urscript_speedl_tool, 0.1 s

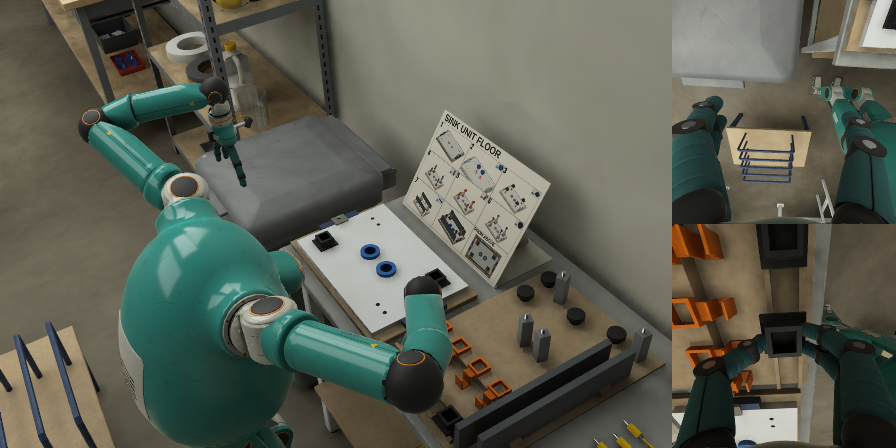R 74 1224 958, -1 100 -1, -88 -1 -48, 32, tips 0 -25 145, 12 25 146, -12 25 146. L -384 1082 1570, 0 100 0, 49 0 -87, 126, tips 0 75 145, 12 -74 147, -12 -74 147. Base. Camera 2158, -6 64 77, 100 9 0

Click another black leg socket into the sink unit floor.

speedl(in_tool([-0.256, -0.041, -0.020, 0.00, 0.00, 0.00]), a=5) # right
rq_move(220) # right
set_thumb([0.000, 0.000, 0.000]) # right
set_index([0.000, 0.000, 0.000]) # right
set_middle([0.000, 0.000, 0.000]) # right
speedl(in_tool([0.000, 0.000, 0.000, 0.00, 0.00, 0.00]), a=5) # left
rq_move(0) # left
set_thumb([0.000, 0.000, 0.000]) # left
set_index([0.000, 0.000, 0.000]) # left
set_middle([0.000, 0.000, 0.000]) # left
set_base([0.000, 0.000, 0.00])
